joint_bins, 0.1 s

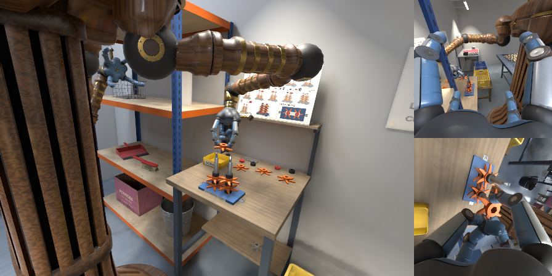R joints 37 92 -103 107 107 -95 -90, 528 -160 216, -41 -17 -90, -86 40 32, 0, tips 0 23 145, 38 -5 182, 2 37 180, 27 1 108. L joints 89 30 -38 134 151 -97 106, 300 304 551, -6 -100 5, -74 7 67, 195, tips 0 110 179, 110 0 179, 0 -110 179, -110 0 179. Torso joints 405. Base. Camera -200 -653 495, 74 61 -28, 65 -76 4

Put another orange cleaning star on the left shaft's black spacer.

125 128 127 135 124 127 124 0 128 128 128 128 128 128 128 128 128 128 128 128 129 126 127 128 127 126 128 255 128 128 128 128 128 128 128 128 128 128 128 128 131 128 128 128
